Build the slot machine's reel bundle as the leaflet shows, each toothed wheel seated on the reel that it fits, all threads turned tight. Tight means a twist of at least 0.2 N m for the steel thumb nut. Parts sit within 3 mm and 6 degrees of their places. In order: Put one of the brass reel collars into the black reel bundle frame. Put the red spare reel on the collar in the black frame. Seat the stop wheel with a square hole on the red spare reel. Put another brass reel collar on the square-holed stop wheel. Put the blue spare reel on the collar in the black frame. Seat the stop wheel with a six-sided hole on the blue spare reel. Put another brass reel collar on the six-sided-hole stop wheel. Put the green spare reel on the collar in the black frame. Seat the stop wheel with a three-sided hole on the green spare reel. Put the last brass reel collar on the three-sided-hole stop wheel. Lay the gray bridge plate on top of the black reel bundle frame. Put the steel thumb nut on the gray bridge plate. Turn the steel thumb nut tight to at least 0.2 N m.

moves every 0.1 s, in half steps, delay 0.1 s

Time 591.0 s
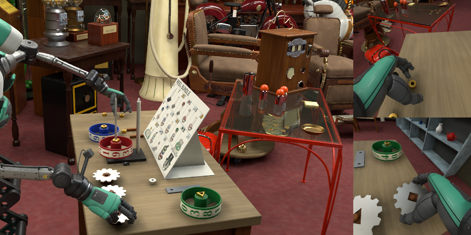C520 R469675515522587545593495463078t516500624i524597625m506590625r490543556l478542551e352623488 L440673730532588466426500432062t515501625i520404626m505445605r490460566l479461560e325605737

Li498494498m501506481
Li498499499m501502493
Lm500501496
R500500500 Lt500498501i499502501
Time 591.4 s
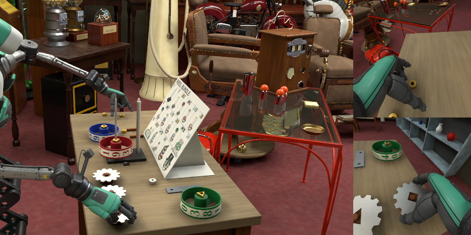C520 R469675515522587545593495463078t516500624i524597625m506590625r490543556l478542551e352623488 L440673730532588466426500432069t515512623i516398625m506457577r490460566l479461560e325605737

R500486500 Lt501493501i500506500
R499468503 Lt500489501i500511500
R494446522 Lt500487501i500511497
R486436546e489506500 Li500511490
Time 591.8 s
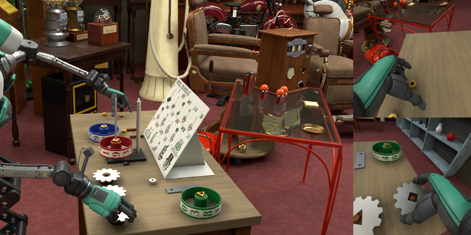C520 R469671516522587545593496463078t516500624i524597625m506590625r490543556l478542551e351623488 L440673730532588466426500432056t515503626i515408625m506457575r490460566l479461560e325605737

R480434573e494506500 Lt500495498i501512483
R476438585498500501500e500502500 Lt500493492i501510485
R474440592i499483501e509498501 Lt500490485i500503493
R475444594e517494500 Lt501490484i500502498
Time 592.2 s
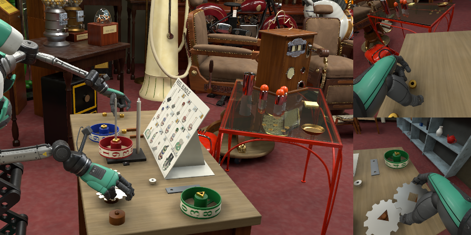C520 R465658530522587544593495463078t516500624i524597625m506590625r490543556l478542551e351623488 L440673730532588466427500432037t515492621i516423608m506457575r490460566l479461560e325605737

R475442594499500498500e526488500 Lt500493491
R474444592e532484500 Lt500499505i501506498m500500498r500500499l500500499
R475442594e545478504 Lt499503503i500500499m500500499r501500500l501500500
R475442594e554472506 Lt500499498i500502500r500500499
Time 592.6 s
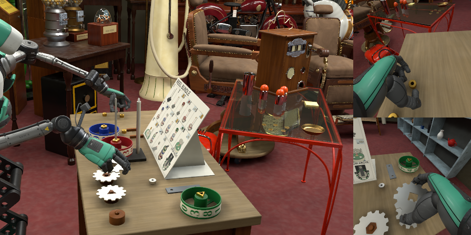C520 R459647549523587544593494462078t516500624i524597625m506590625r490543556l478542551e357620488 L440673730532588466426500432028t516485613i516426607m506457574r490460566l478461559e325605737

R473444595498500501500e561466508 Lt501491493i501505499m500500498r500500498l500500498
R472442593 Lt501485493i502511497m500500497r500500497l500500497
R473442595 Lt500502498i500497500m500500501r500500501l500500501
R473444595 Lt500505499i499493502l500500502
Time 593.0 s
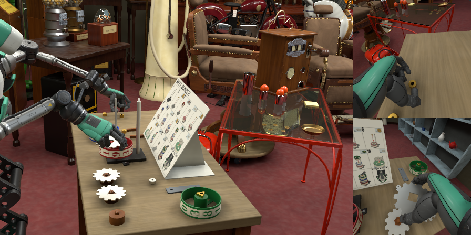C520 R454635568523588543592494462078t516500624i524597625m506590625r490543556l478542551e371612490 L440673730532588466426500432016t516475607i518433605m506457571r490460564l479461557e325605737

R475444594500500500500
R474442592
R474442592t502516501
R474446590498500501500e566424558
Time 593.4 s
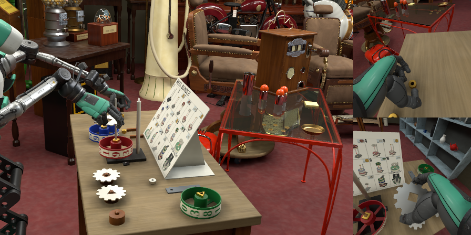C520 R448624587523588542592494462078t516500624i524597625m506590625r490543556l478542551e386599498 L440673730532588466427500432027t516483606i516424608m506457574r490460566l479461560e325605737

R477452578e553432556
R480460564e537442550
R485472545i498485501m500498500
R490478530
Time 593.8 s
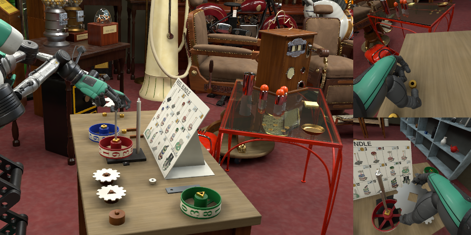C520 R444616602523588541592494462079t516499624i524596625m506590625r490543556l478542551e395586509 L440673730532588466427500432027t516483606i516424608m506457574r490460566l479461560e325605737

R495490515
hold
Rt502516501i499484501
hold
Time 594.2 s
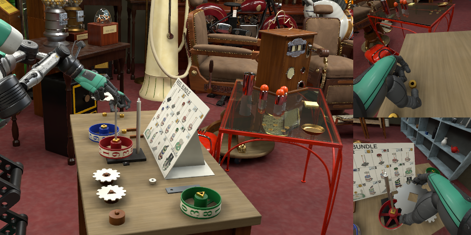C520 R443614605523588541592494462079t516499624i523596625m506590625r490543556l478542551e396585511 L440673730532588466426500432027t516483606i516424608m506457574r490460566l479461560e325605737

R500498500
R505502513
R512506525
R519510538
R522510545497500499500t501515501i499485502
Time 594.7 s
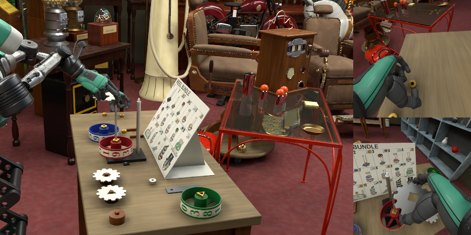C520 R445615608523588541592494462079t517499624i523596625m506590625r490543556l478542551e399584515 L440673730532588466427500432027t516483606i516424608m506457574r490460566l479461560e325605737

R521510548
R520512546t500515501i499483501
R517520536t500518501i499481501m500497500
R511532523t501520501i499480501m500496500
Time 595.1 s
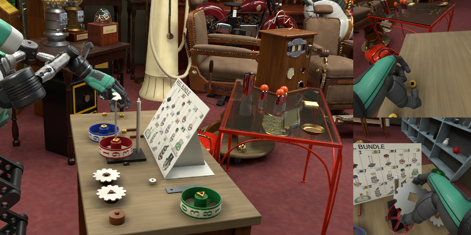C520 R449617618523589540592493462079t516499624i523596625m506590625r490543556l478542551e404581524 L440673730532588466427500432027t516483606i516424608m506457574r490460566l479461560e325605737

R506550510i499482501e512510513
R501566504i499484501m500497500e510516503
R500586500t502519501e512524502
R499598498e515532505
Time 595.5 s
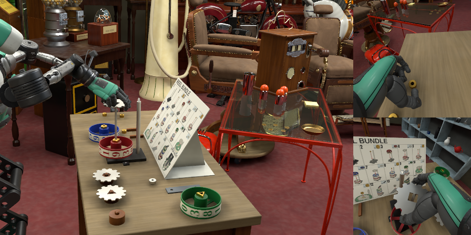C520 R450629620523589540592493462078t515499624i524596625m506589625r490543556l478542551e407584525 L440673730532588466426500432027t516483606i516424608m506457574r490460566l479461560e325605737

R499604498t502518501m500498500e517536506
R500598500e518538508
R497586499t502517501e516530513
R497572499
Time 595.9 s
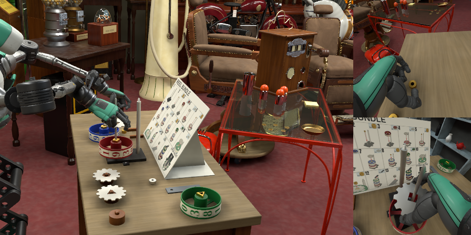C520 R451649620523588540592493462079t516499624i524596625m506589625r490543556l478542551e410592527 L440673730532588466426500432027t516483606i516424608m506457574r490460566l479461560e325605738

R498548501
R499534498
R500514500
R500504500
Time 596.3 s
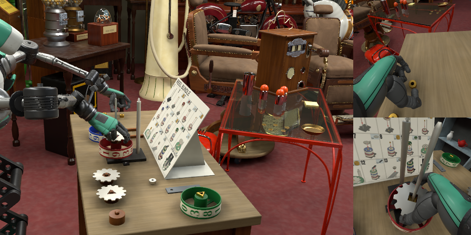C520 R450659620523589540592493462079t516499624i524596625m506589625r490543556l478542551e412595528 L440673730532588466427500432027t516483606i516424608m506457574r490460566l479461560e325605738

hold
hold
R499502498
R499506498499502503500
R499510498
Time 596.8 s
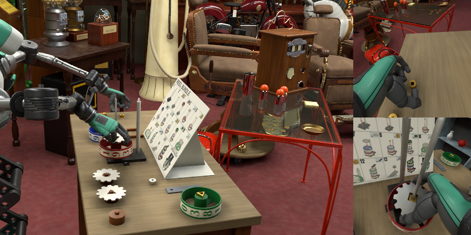C520 R450660620523589540592494462079t516499624i524596625m506589625r490543556l478542551e412595528 L440673730532588466426500432027t516483606i516424608m506457574r490460566l479461560e325605738

R500512500
R500514500
R500512500
R500506500
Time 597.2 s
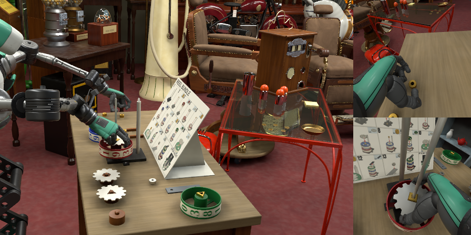C520 R451663620522589540592494461079t516499624i524596625m506589625r490543556l478542551e413597529 L440673730532588466426500432027t516483606i516424608m506457574r490460566l479461560e325605737

hold
R497500499
hold
Rt501513501i499487501m500499500 L500500500t500497500i500503500
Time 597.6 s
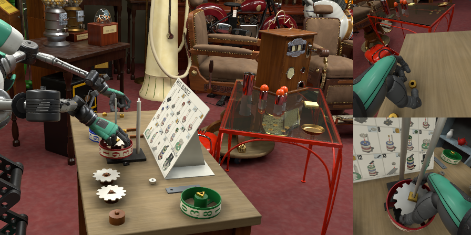C520 R450663620523589540592494461078t516499624i524596625m506589625r490543556l478542551e413597529 L440673730532588466426500432027t516483606i516424608m506457574r490460566l479461560e325605737

Rt500504501i500496501 L500510500t500495500i500505500
Rt500499500i500501500m500501500 L500520500
Rt500499500i500501500m500501500 L500530500t500500499i500501500
Rt500499500i500501500m500502500 L501530502t500498499i500503499m500500499r500500499l500500499
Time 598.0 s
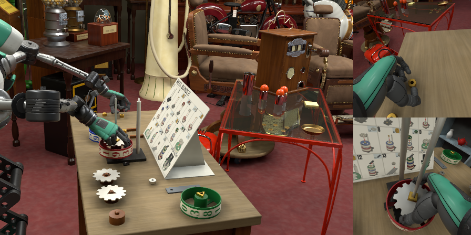C520 R450663620522589540592494461083t516497624i524598625m506591625r490543556l478542551e413597529 L440676730532588466426500432021t516478606i517428608m506457574r490460566l479461560e326606737

Rt500499500i500501500m500502500 L499526503t500499500i500501500m500499500r499500500l501500500
R500498500t500498500i499501500m500503500 L498516501t500501500i500503499r500500499
R499492498t500498500i499502500 L500508500t500499501i500502501m500500501r500500501
R500486494m500502500 Lt501493500i501507500
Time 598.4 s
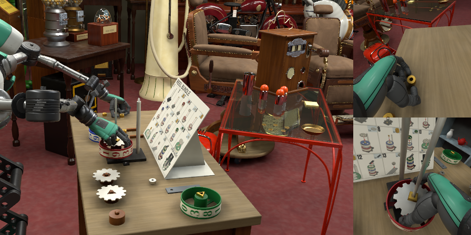C520 R450663620522589540592494461087t516495624i523600625m506593625r490543556l478542551e412597529 L440681731532588466426500432020t516478606i517431607m506456574r490460566l479461559e327607737

R499480492t500493499i500503501m500510500r500499502l500500502 L500500500t501489500i501511500
R497476488t500491498i500503500m500513500r500498506l501498505e490484485 Lt501489500i501511500
R493464481t500495499i500503500m500513499r500498504l501497505 Lt501492500i501505500
R484456472500498500500t500499500i500499501m500504500r500499506l501498505 Lt500503499i500501498r500500499
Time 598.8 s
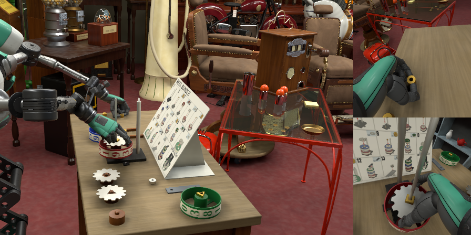C520 R450658617523589540592494461096t516488623i523604625m506606625r490541560l478540555e410594526 L440680731532588466426500432007t517470608i518438609m506457574r490460566l479461560e327607737

R477456447500494500500i500499501r500499505l500500503 Lt500501497i501504496m500500497r500500498l500500498
R472466425500490500500i500499500m500497500l500500502 Lt500498496i501507495r500500497
R483484425501478502500m500498500r500500502l500500502 Lm500500497r500500497l500500497
R497498439501468502500r500500501 Lt501493498i501507498m500500497r500500497
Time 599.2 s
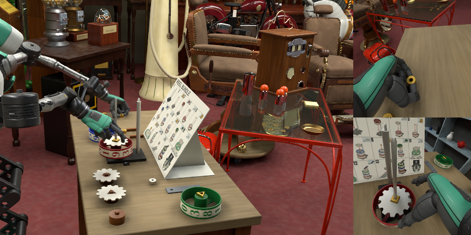C520 R445651605519589542595494469096t516490624i523600626m506604625r490540565l478539558e398597509 L440681730532588466426500432008t518471606i518439607m506457572r490460564l479461557e328607737

R508508449503462501500r500500501 Lm500500497r500500497l501500498
R509510451503462501500 Lt500495498i502509497m500500497r500500497l501499498
R510514451503462501500 Lm500500497r500500497l501499498
R510516449503462501500 Lm500500497l500500498
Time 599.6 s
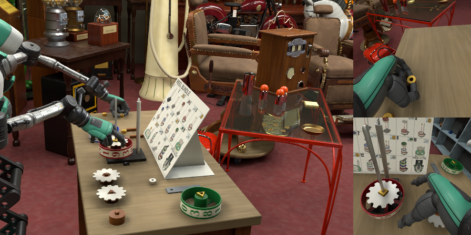C520 R447653595506588547600496495096t516490624i523599626m506604625r490540566l478539559e383607496 L440681731532588466426500432007t518470607i519439608m506456568r490460560l479460555e327607737

R508518449501460502500 Lm500500497r500499497l500500498
R509518451501460502500
R511520452502460499500 Lm500499497l500499498
R511522452502462499500
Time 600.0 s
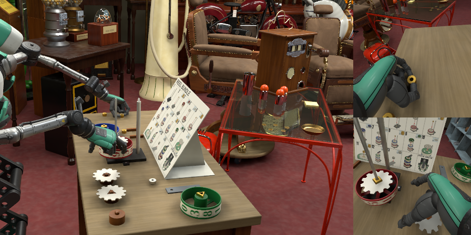C520 R448657585493588548597496522096t516490624i523599626m506604625r490540566l478539559e373612491 L440681731532588466426500432007t518470607i519439608m506456564r490459558l479460552e327607737

R509522451503462501500 Lr499499499
R507520454503462501500
R506518461502466499500
R504514468502472499500 Li501509495r500499499l500499499
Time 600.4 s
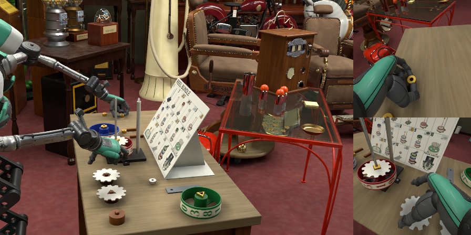C520 R450661576481587546589496545096t516490624i523599626m506604625r490540566l478539559e371613490 L440681730532588466426500432007t518470607i519439608m506455563r490458557l479459552e327607737

R504510477502480499500
R503506486502486499500
R500504494500492500500
hold
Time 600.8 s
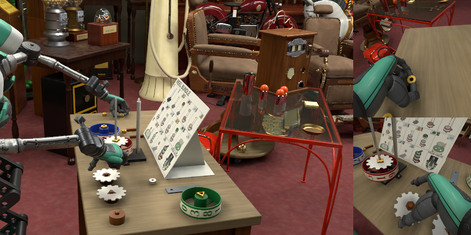C520 R450663572476586544584495555096t516490624i523599626m506604625r490540566l478539559e372613491 L440681730532588466426500432007t518470607i519439608m506455563r490458556l478458551e327607737

hold
R500498500
L500496500
L499482498
L500464494
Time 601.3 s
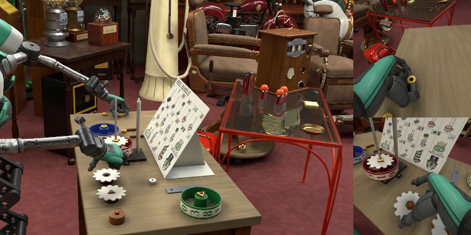C520 R450663572476587544584495555096t516490624i523599626m506604625r490540566l478539559e372613491 L440679730532588466427500432007t518470607i519439608m506455563r490458556l478458551e327607737

L500448474
L503438447
L505436421
R500500500 L507442405
